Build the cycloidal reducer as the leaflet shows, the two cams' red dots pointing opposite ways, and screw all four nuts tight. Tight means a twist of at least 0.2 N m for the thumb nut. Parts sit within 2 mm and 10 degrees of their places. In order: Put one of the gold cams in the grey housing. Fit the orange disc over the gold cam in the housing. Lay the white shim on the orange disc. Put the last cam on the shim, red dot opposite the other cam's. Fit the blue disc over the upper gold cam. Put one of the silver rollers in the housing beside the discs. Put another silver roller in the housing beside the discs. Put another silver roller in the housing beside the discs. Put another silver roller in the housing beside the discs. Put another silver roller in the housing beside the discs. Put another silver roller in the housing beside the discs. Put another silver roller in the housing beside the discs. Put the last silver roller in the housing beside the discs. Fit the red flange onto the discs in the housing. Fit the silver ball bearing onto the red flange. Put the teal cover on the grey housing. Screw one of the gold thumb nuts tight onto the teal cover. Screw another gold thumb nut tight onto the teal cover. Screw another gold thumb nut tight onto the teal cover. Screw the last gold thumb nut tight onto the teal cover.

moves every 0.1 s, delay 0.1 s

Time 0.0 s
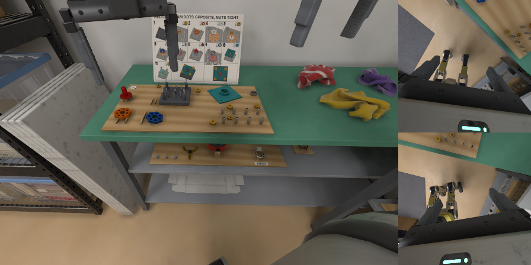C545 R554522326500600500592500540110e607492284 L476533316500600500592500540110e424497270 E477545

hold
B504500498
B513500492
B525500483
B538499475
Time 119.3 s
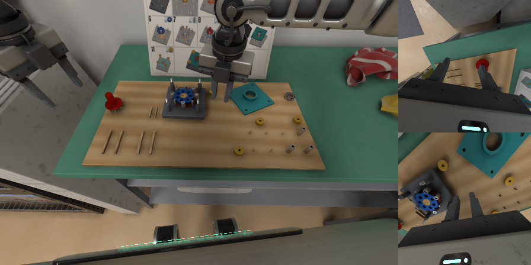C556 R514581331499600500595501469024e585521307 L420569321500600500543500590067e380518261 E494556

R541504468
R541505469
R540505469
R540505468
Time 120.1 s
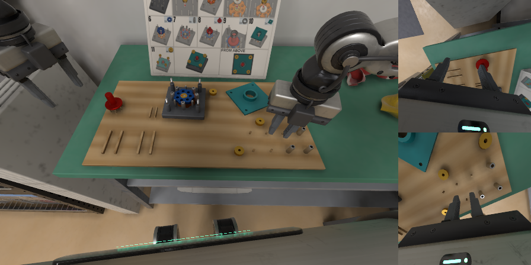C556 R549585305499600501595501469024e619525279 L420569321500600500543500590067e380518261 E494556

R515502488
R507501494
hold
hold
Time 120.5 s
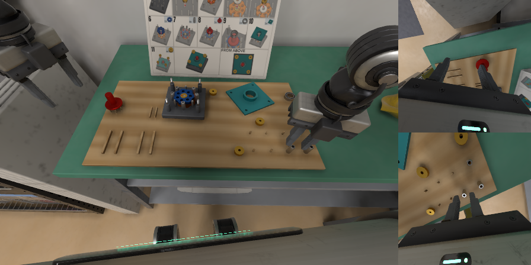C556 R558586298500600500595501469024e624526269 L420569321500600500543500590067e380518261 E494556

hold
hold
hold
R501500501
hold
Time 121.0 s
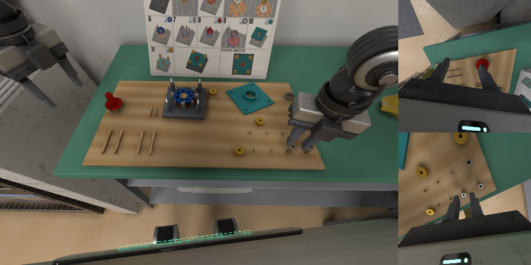C556 R558586298500600500595500469024e624526269 L420569321500600500543500590067e380518261 E494556

hold
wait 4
R499503501
R497506501
R498508500
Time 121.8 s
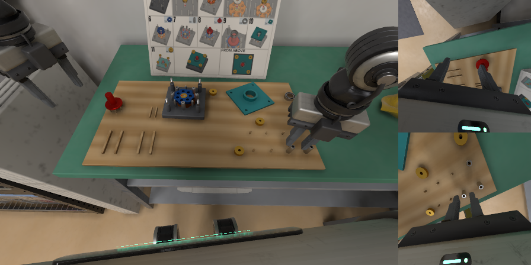C556 R558587298500600500595500469024e624526269 L420569321500600500543500590067e380518261 E494556

R499508500
R500506500
R500504500
hold
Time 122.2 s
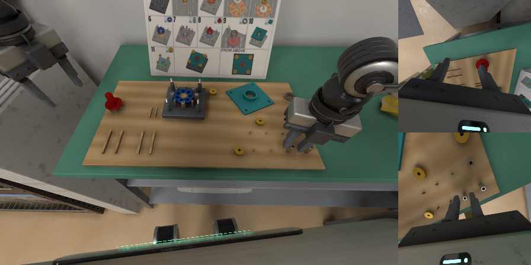C556 R557590298500600500595500469024e623527270 L420569321500600500543500590067e380518261 E494556

hold
R500500500500500500476
hold
hold
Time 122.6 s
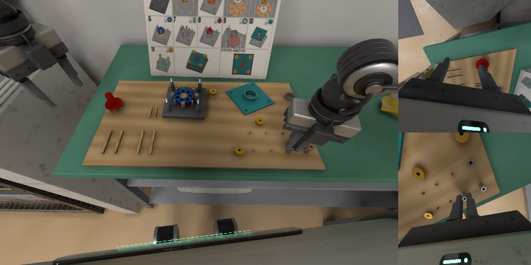C556 R557590298500600500595500469010e624527270 L420569321500600500543500590067e380518261 E494556

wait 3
R500492500
R500483500
R498469501e499488500
R495460502
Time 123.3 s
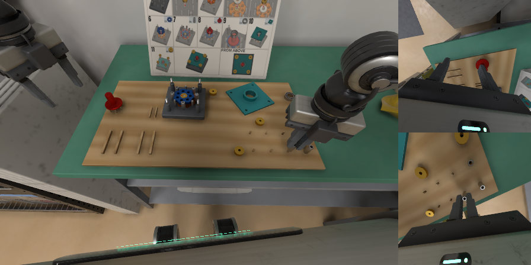C556 R557586298500600500595500469010e624526270 L420569321500600500543500590067e380518261 E494556

R485461507
R474470512
R462484519
R453494523
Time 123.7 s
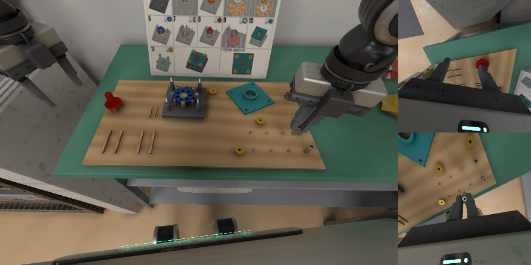C556 R551571301500600500595500468010e619520277 L420569322499600500544500590067e379518263 E494556

R449499524
R448500524
R447500525e451492537
R447500525e451492531
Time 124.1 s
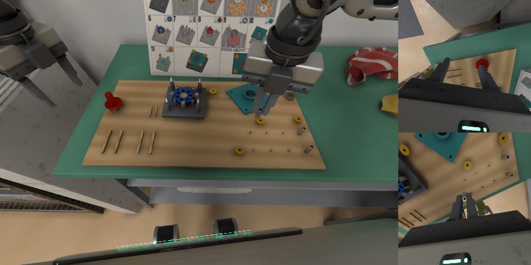C556 R531569310500600500595499469010e601515297 L420569321499600500543500590067e380518261 E494556

R448501525
R448501525
R448500526501499501500
R448502525
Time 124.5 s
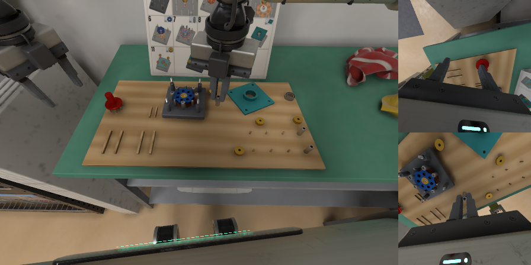C556 R508569321500600499595499469010e579513309 L420569321499600500543500590067e380518261 E494556

R451508524
R456515522
R469519516
R481518510
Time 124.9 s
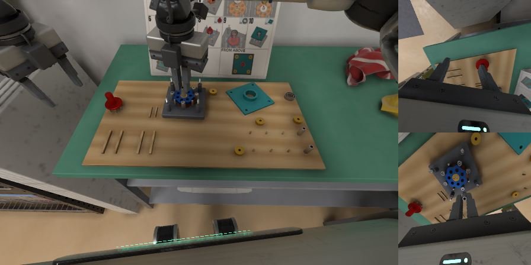C556 R489571329500600500595500470010e557516313 L420569321499600500543500590067e380518261 E494556

R492511506
hold
hold
hold
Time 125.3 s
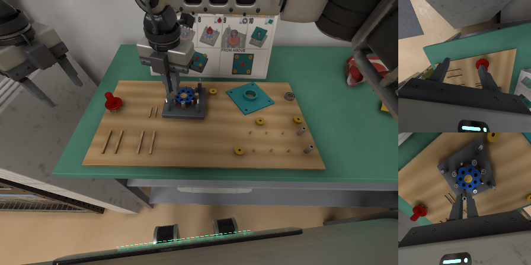C556 R482577333500600500595501470010e552519313 L420569321500600500543500590067e380518261 E494556

R500500500
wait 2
R500501501
R500502501500501500500
R500505500
R500507500
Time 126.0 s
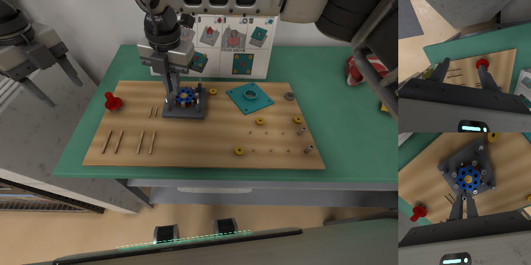C556 R482578333500600500595501470010e552519313 L420569321500600500543500590067e380518261 E494556

R500509500
R500511500
R500512500
R500512500
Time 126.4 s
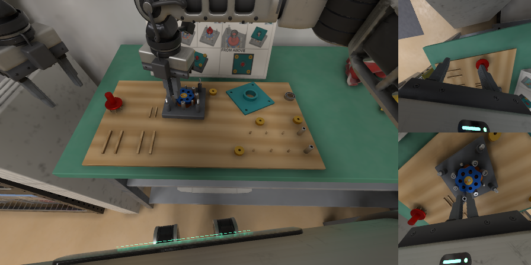C556 R482581333500600500595500469010e551521313 L420569321500600500543500590067e380518261 E494556

R500509500
R500506500
hold
hold
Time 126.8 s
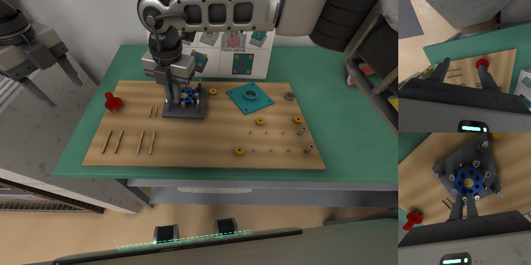C556 R482585333500600500595500469010e551523314 L420569321500600500543500590067e380518261 E494556

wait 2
R500501500500500500514
R500501500500500500505
hold
R500500500
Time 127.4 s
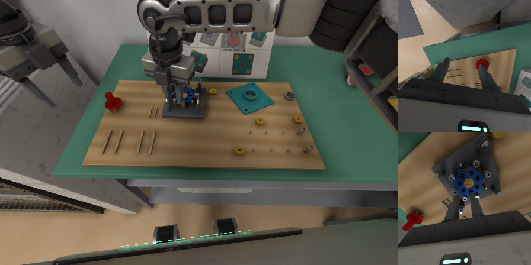C556 R482585333500600500595501469024e551523314 L420569321500600500543500590067e380518261 E494556

hold
hold
R500492500
R501484500
R507478498
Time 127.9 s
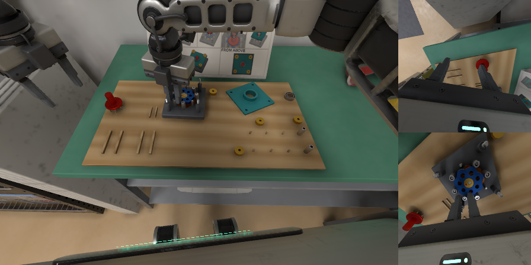C556 R482584333500600500595500469015e551522313 L420569321500600500543500590067e380518261 E494556

R515478496
R529485493e530488498
R541495490499500500509e541491496
R550500487e549497493
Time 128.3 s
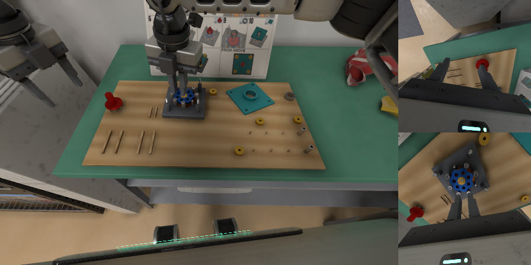C556 R489576332499600501595501469015e559517313 L420569321500600500543500590067e380518261 E494556

R554500486e554499488
R556500486
R557500486500500499500
R557500485
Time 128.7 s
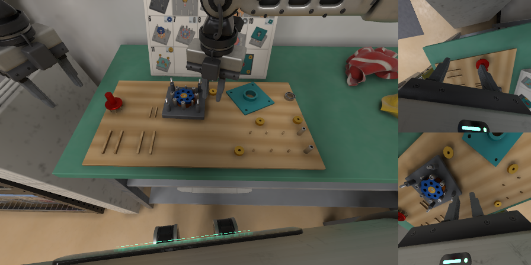C556 R508576327499600500595501469024e581517308 L420569321500600500543500590067e380518261 E494556

R556500485
R556500486
R557501486
R557501486
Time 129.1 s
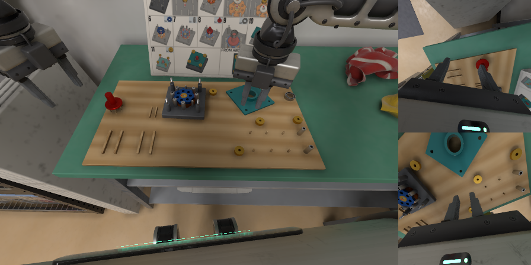C556 R535576320500600501595501469024e603518296 L420569321500600500543500590067e380518261 E494556

R556502486
R552511486
R547520487
R535522491
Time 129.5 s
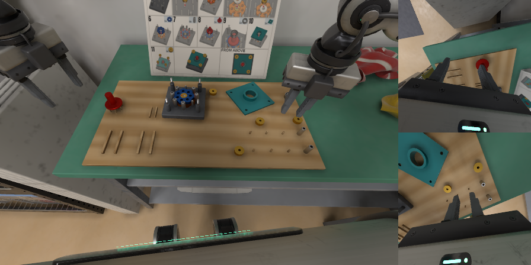C556 R558578314499600501595501469024e620523276 L420569321500600500543500590067e380518261 E494556

R522519495
R510511498
hold
hold
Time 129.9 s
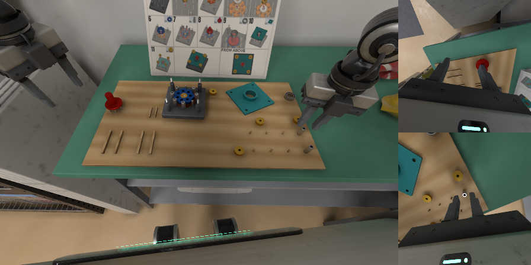C556 R569586312500600500595500469024e625526266 L420569321500600500543500590067e380518261 E494556

hold
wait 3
R499504500
R499508500500501500500
R499509500
